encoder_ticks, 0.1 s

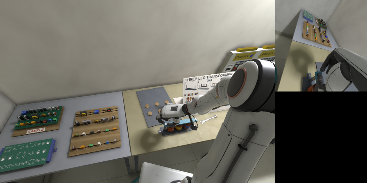R joints 9 23 128 43 56 -153, 463 79 99, 0 3 -100, 13 99 3, 5, tips 24 48 155, 25 86 157, 9 62 105, -14 57 94, -30 55 85. Torso joints 593. Base. Camera 19 174 859, 67 15 -73, 22 -98 0
2149,2307,3501,2536,2680,307,5,24,48,155,25,86,157,9,62,105,-14,57,94,-30,55,85,593,0,0,2048

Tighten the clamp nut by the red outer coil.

2139,2331,3460,2457,2731,282,5,25,47,155,25,86,157,9,62,105,-14,58,93,-30,55,85,593,0,0,2048
